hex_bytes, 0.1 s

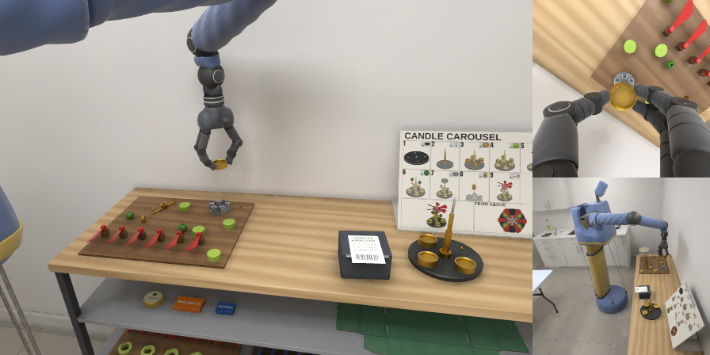R -165 443 1121, 0 100 0, -90 0 -43, 36, tips 0 -29 175, 15 29 177, -15 29 178. Base. Camera 638, -2 41 91, 100 5 0

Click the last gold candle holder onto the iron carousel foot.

8E77037E77FB7F878FDCE800800800800800800800800800800800800
